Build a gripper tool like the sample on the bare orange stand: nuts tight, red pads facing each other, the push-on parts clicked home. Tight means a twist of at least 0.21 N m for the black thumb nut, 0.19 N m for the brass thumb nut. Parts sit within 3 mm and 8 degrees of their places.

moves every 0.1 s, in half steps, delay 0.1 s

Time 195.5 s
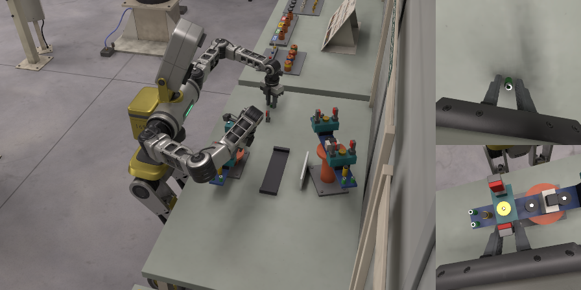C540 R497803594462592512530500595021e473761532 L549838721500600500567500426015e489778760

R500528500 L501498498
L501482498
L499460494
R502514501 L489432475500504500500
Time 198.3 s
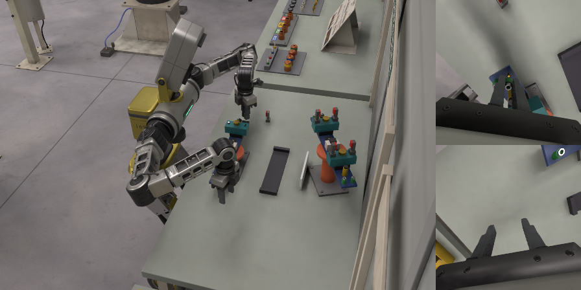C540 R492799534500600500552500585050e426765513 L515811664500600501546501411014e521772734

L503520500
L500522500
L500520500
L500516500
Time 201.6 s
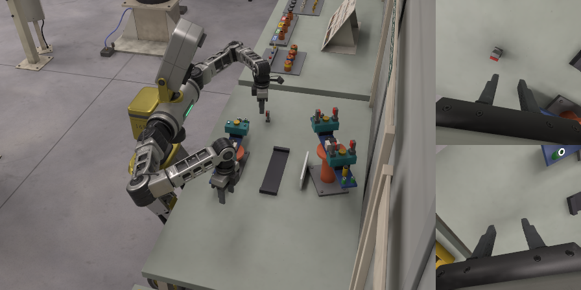C540 R492800534500600500552500585050e426766513 L535818685500600500493500400038e506777750

L528520530500516500500
L515508513500506500500
L505504503
hold
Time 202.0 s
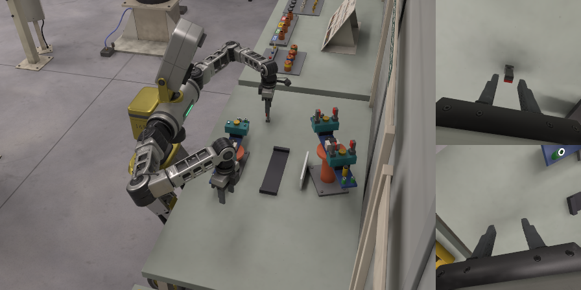C540 R492799534500600500552500585050e426765513 L542823693499600500477500403038e503778752

hold
hold
hold
L498524499500498500500
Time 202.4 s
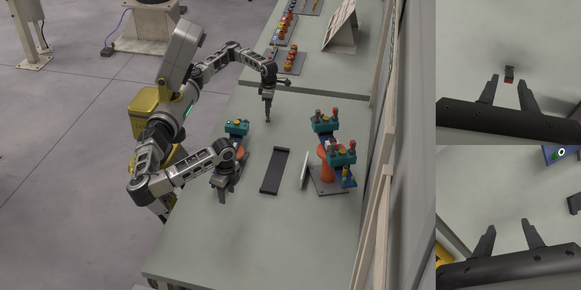C540 R492799534500600500552500585050e426765513 L542823693500600500477500403038e503778752

L500550497500496500500
L500564500500496500500
L500562500
L500544500
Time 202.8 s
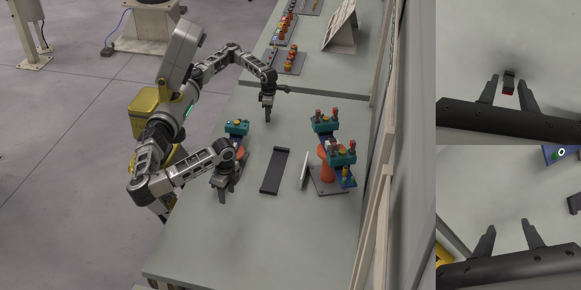C540 R492799534500600500552500585050e426765513 L542834692500600500479500402038e503780752

L500524500
hold
L500502500500498500462
hold
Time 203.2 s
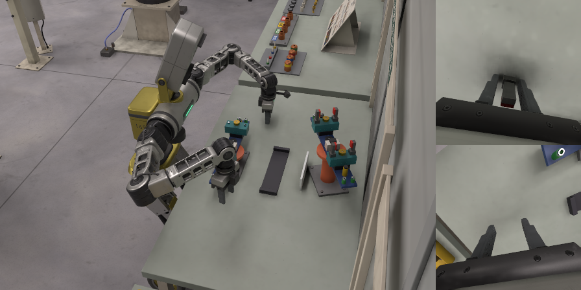C540 R492799534500600500552500585050e426765513 L542839692500600500480500402033e502781752

hold
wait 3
L500496500
L500482500
L498462499500494500500
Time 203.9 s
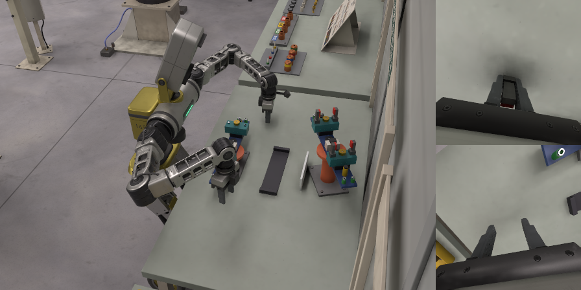C540 R492799534500600500552500585050e426766513 L542837692500600500480500402021e503781752

L491438491500472500500
L484420484500448500500
L477422476500428500500
L471434472500416500500
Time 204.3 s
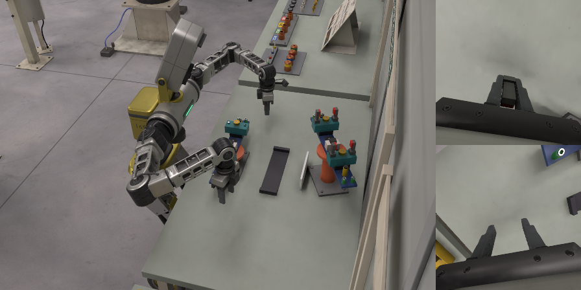C540 R492799534500600500552500585050e426765513 L540824690500600500509500400021e503779752

Re500500500 L466444466500412500500e520480485
L462448463500410500500
L460454459500410500500
L457460457499410502500
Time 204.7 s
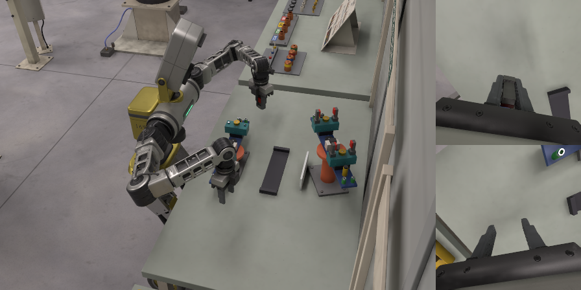C540 R492799534500600500552500585050e426765513 L532811682501600500569500428021e508775749

L454464455499408502500
L452470453499408502500e529474467
L452474451500410500500e531468461
L450476450500410500500e531468456
